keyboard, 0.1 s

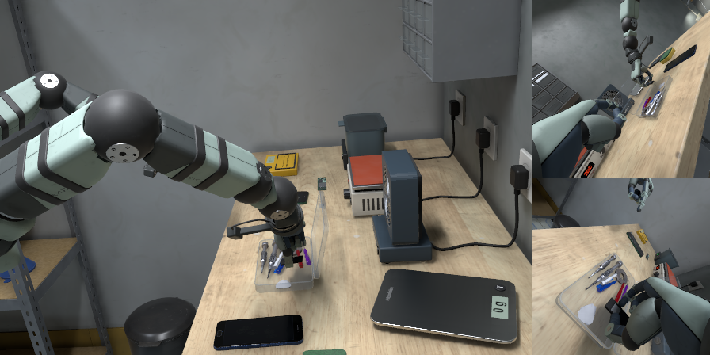R -10 521 896, 9 100 -1, 9 0 100, 8, tips 15 25 91, 15 52 92, 5 38 54, -8 36 48. L -159 467 1139, 39 88 -27, -73 47 49, 0, tips 27 -65 79, 24 -92 102, 4 -33 54, -8 -32 50. Camera 565, -4 36 93, 99 11 0

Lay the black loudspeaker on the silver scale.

R> a3 r5 s18 i1 e2 x8
